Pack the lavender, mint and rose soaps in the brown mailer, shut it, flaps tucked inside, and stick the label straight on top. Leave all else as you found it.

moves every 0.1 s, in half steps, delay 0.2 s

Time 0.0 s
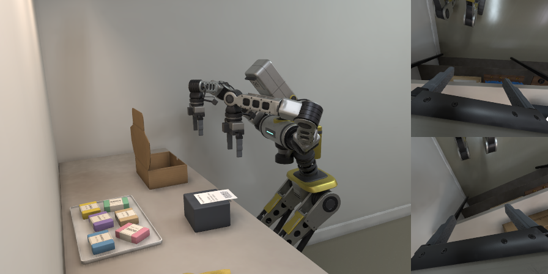C514 R490588649500600500523500403110e521545713 L527594579500600500523500403110e590553546

hold
R500496500 L500496500
R500488500e500488500 L500488500e500488500
R500478500e500476500 L500478500e500476500
R500468500e499466502 L500468500e500466500
R500460500e500460500 L500460500e500460500
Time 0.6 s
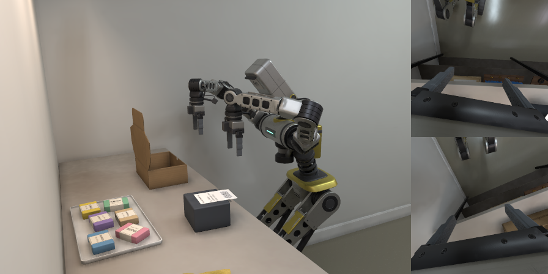C514 R490585649500600500523500403110e521543713 L527592579500600500523500403110e590550546

R500450500e501456498 L500450500e499456502
R500448500e502456497 L500448500e499456502
R500454500e501458498 L500454500e499458502
R500460500e500460500 L500460500e500460500
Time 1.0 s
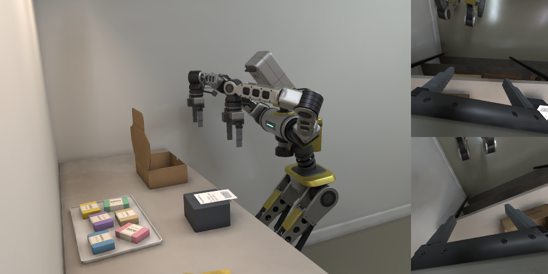C514 R490575649500600500523500403110e522533712 L527581579500600500523500403110e590541546

R500462500e499460502 L500462500e500460500
R500462500e499460502 L500460500e500460500
R500460500e500460500 L500460500e500460500
R500460500e500460500 L500462500e500460500
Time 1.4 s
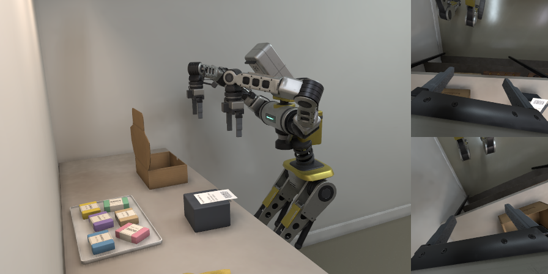C514 R490566649500600500523500403110e522525712 L527572579500600500523500403110e590532546

R500460500e500460500 L500460500e500460500
R500462500e500460500 L500462500e500460500
R500462500e500460500 L500460500e500460500
R500460500e500460500 L500460500e500460500
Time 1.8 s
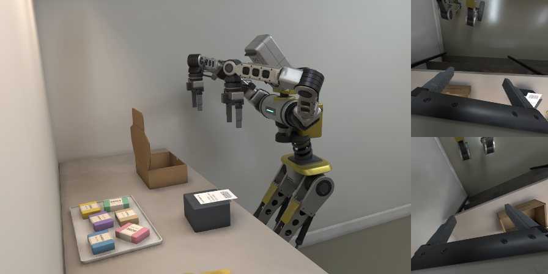C514 R490557649500600500523500403110e522516712 L527564579500600500523500403110e590523546

R500460500e500460500 L500460500e500460500
R500460500e500460500 L500460500e500460500
R500460500e500460500 L500462500e500460500
R500462500e500460500 L500462500e500460500
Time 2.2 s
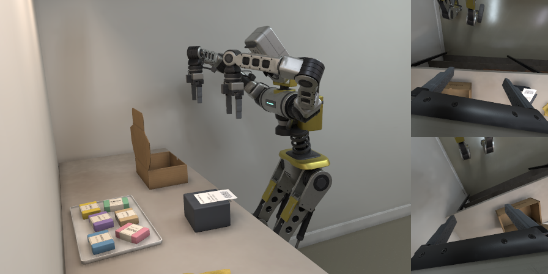C514 R490548649500600500523500403110e522507712 L527555579500600500523500403110e590514546

R500462500e500460500 L500460500e500460500
R500464500e499462502 L500464500e501462498
R500472500e498464503 L500474500e499464497
R500486500e498476503 L500486500e499478497
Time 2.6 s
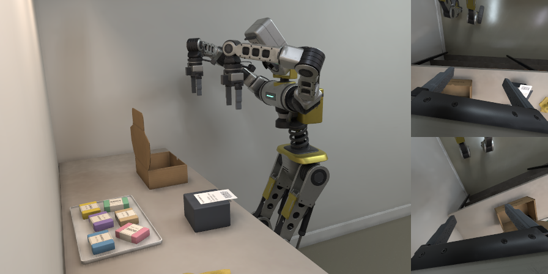C514 R490540649500600500523500403110e522498712 L527546579500600500523500403110e590506546

hold
hold
L500498500
R500496500
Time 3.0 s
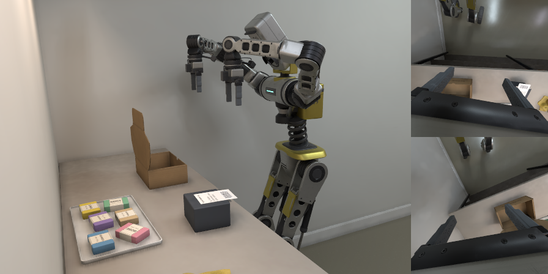C514 R490539649500600500523500403110e521495713 L527545579500600500523500403110e590503546

hold
B500500501
B502500507
B505500516
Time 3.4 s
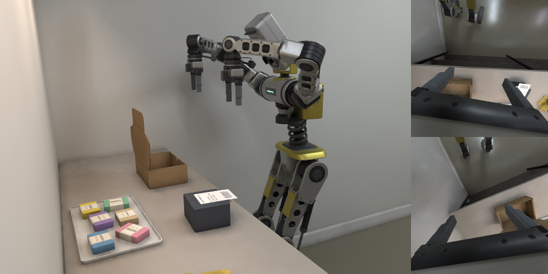C514 R490538649500600500523500403110e521495713 L527545579500600500523500403110e590503546

B508500525
L499500497 B511500534
R499500497 L501500498 B514501543
B516501551
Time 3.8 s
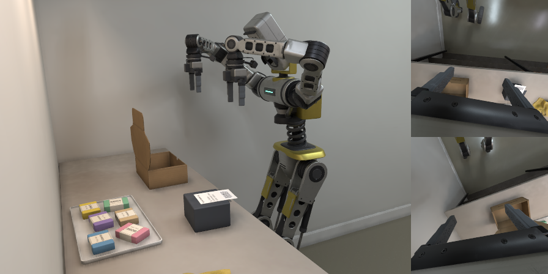C514 R488538640500600500530500405110e515495706 L531544573500600500530500405110e595503544

B518501558
L501500498 B520501564
R500500500 B521501570
B523502574
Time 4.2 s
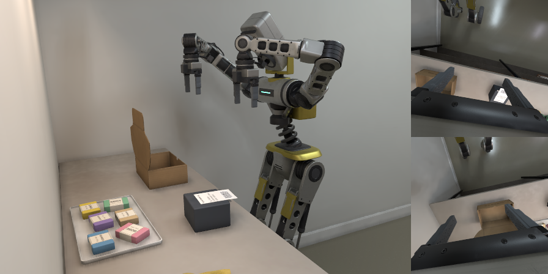C514 R486538618500600500546500411110e502495687 L540544560500600500546500411110e609503542

B524502577
R501500498 B525502579
B525502581
B525502581
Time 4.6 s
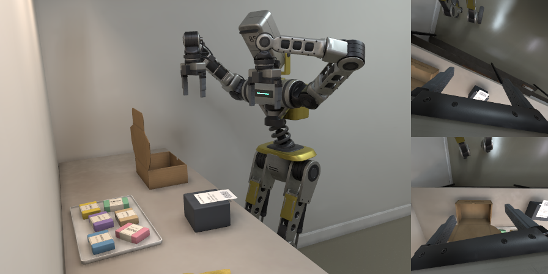C514 R491538588500600500565500424110e490495659 L556545544500600500565500424110e627503543

B525502580
B524502578
B523501575
B521501570
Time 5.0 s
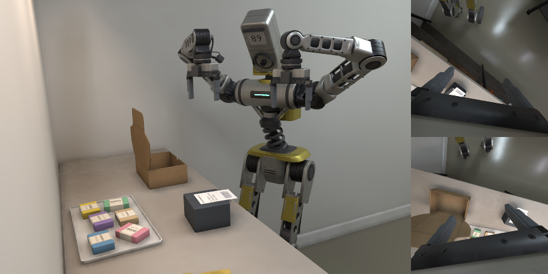C514 R502538559500600500582500442110e484495628 L576545532500600500582500442110e646503548

B520501565
B518501559
B516501552
R499500502 B514501544
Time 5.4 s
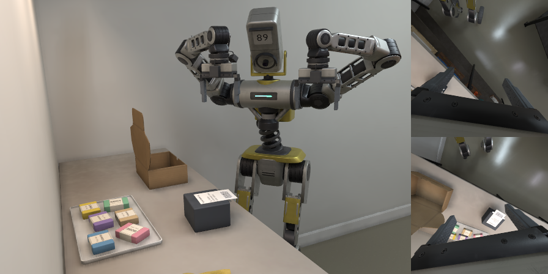C514 R517538538500600500592500460110e485495602 L595545526500600500592500460110e659503556

B511500536
B508500527
L497498501 B506500518
R496498502 L497500501 B503500509
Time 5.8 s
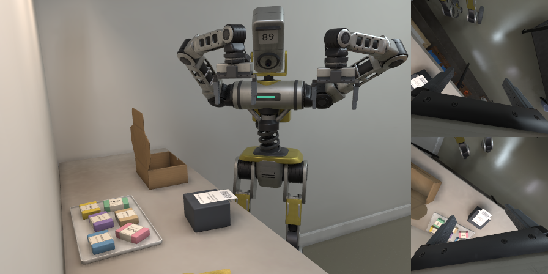C514 R527538528500600500596500471110e488495587 L606545525500600500596500471110e667503562

B501500499
B502500489
B504500480
B506500472
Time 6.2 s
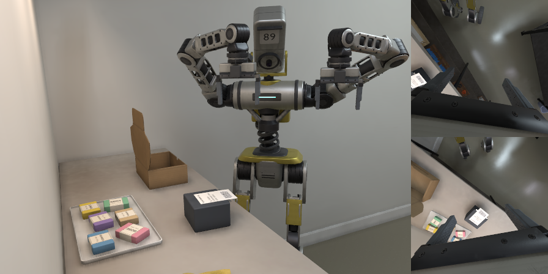C514 R526538527500600500596500471110e487495586 L606545524500600500596500471110e666503561

L497500498 B508500464
B509500455
B510499447
B512499441
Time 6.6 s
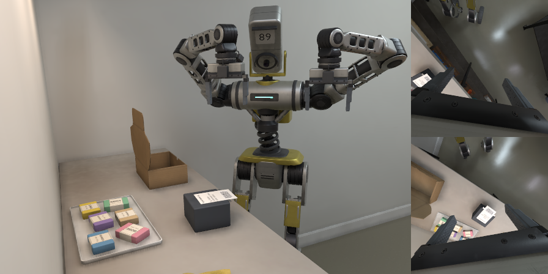C514 R514538529500600500592500461110e482495593 L593545518500600500592500461110e657503548

R497500501 B514499435
L498500499 B514499430
B515499426
R501500503 B516499422
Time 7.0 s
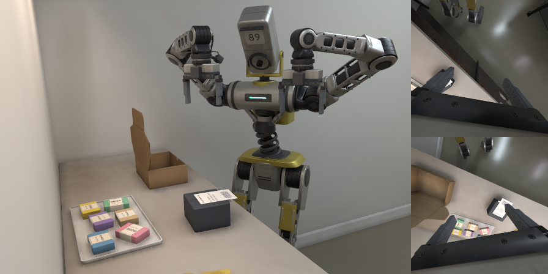C514 R493538537500600500583500444110e473495606 L567545510500600500583500444110e636503528

B516499420
B516499419
B516499419
B516499419
